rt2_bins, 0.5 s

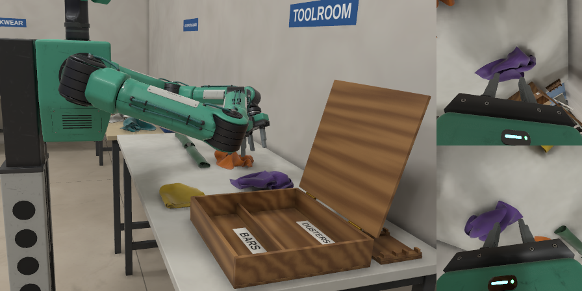R 594 -19 986, 10 10 -99, -76 64 -1, 41. L 713 65 983, 4 -48 -88, 63 -67 39, 44. Base. Camera 106 -1420 1378, 28 93 -24, 96 -28 4

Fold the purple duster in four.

0 123 157 120 128 128 98 160 128 125 122 104 87 76 154 128 128 128
